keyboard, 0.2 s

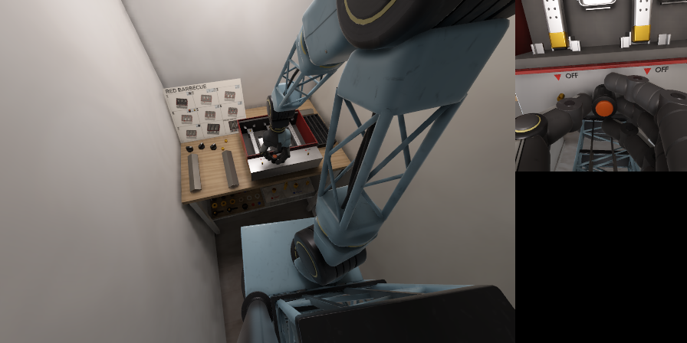R 78 648 498, 0 100 0, 99 0 12, 24, tips 0 -21 176, 30 12 175, 0 26 179, -30 12 175. Base. Camera 795, 0 84 54, 100 0 0

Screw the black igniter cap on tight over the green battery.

> w1 e19 x15
